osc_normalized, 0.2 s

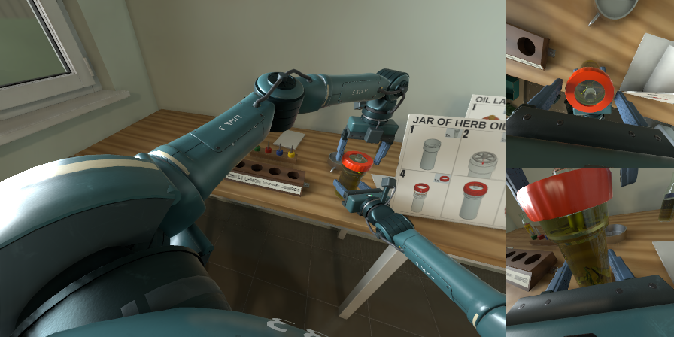R 639 207 51, 57 81 -17, 82 -58 0, 62. L 636 203 153, 0 0 -100, 60 -80 0, 97. Base. Head 48 38. Camera 87 64 483, 53 58 -62, 74 -67 0

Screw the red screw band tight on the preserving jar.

[0.000, 0.000, 0.000, 0.000, 0.000, 0.000, 0.06, -0.001, -0.001, 0.002, 0.010, -0.011, 0.607, -0.76, 0.000, 0.000, 0.000, 0.000, 0.000]
